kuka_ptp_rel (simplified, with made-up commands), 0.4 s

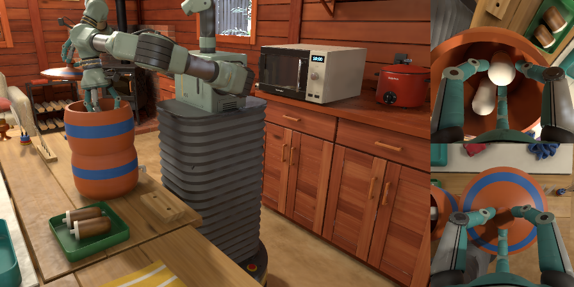R joints 116 58 -71 116 -133 128 -50, 475 -295 429, 54 2 -84, -39 -88 -27, 28, tips 0 -21 145, 21 13 146, -17 11 145. L joints 109 13 -92 87 -117 129 88, 475 43 288, -6 17 -98, 51 85 11, 51, tips 0 33 147, 29 -16 147, -29 -16 146. Torso joints 315. Base. Camera 794 1104 579, -55 -76 -35, -81 59 0

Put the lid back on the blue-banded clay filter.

R: GRIP(12.9)
L: GRIP(36.8)
L: SET_thumb({thumb_x 0.0, thumb_y -10.6, thumb_z -1.6})
L: SET_index({index_x -9.0, index_y 4.8, index_z -1.8})
L: SET_middle({middle_x 6.9, middle_y 3.5, middle_z -1.8})
